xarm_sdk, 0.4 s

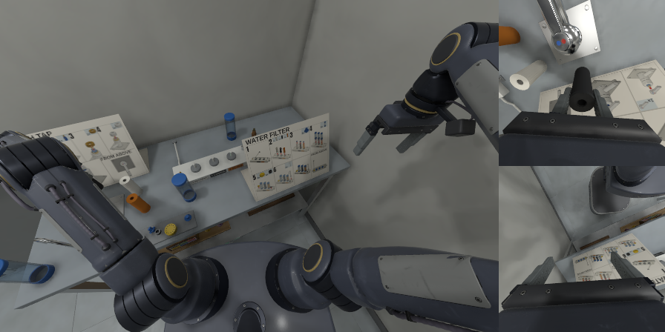R 316 -370 394, 0 0 -100, 0 100 0, 110. L 457 641 152, 17 -1 -99, 6 100 0, 40. Base. Camera 46 -4 719, 59 -4 -80, -7 -100 0
right.set_servo_cartesian([315.6, -370.4, 394.4, -180.0, 0.0, 179.9])
right.set_gripper_position(850)
left.set_servo_cartesian([457.0, 640.9, 151.6, 179.9, 9.5, 176.3])
left.set_gripper_position(312)
base.move(0.0, 0.0, 0.0)

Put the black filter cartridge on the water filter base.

right.set_servo_cartesian([315.8, -370.5, 394.3, -180.0, 0.0, 179.9])
left.set_servo_cartesian([517.5, 554.3, 163.8, 179.9, 9.6, 176.3])
left.set_gripper_position(265)
